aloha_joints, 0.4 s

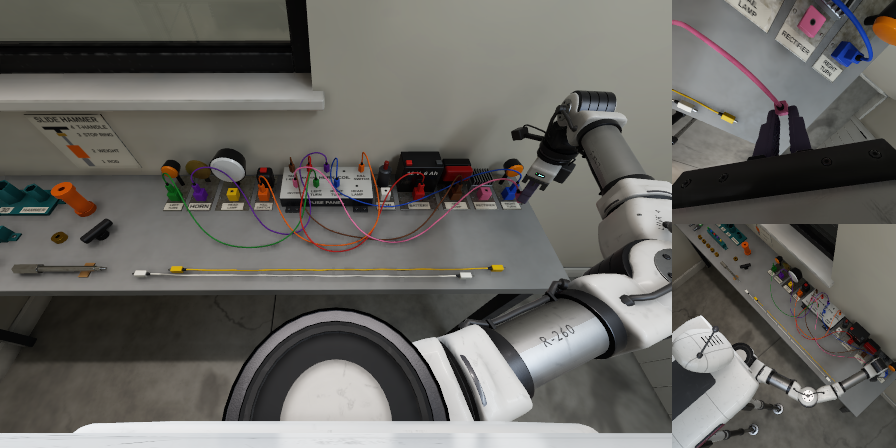R joints 77 92 -92 64 -91 91 120, 689 -468 930, -5 -6 -100, 74 -67 0, 13. Torso joints 664. Base. Head 0 55. Camera 242 0 1445, 57 0 -82, 0 -100 0
[1.343, 1.608, -1.607, 1.124, -1.586, 1.587, 2.092, 0.11, 0.664, 0.000, 0.000, 0.000, 0.000, 0.959]

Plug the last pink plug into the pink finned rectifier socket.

[1.381, 1.512, -1.458, 1.078, -1.466, 1.427, 2.335, 0.00, 0.664, 0.000, 0.000, 0.000, -0.002, 0.959]
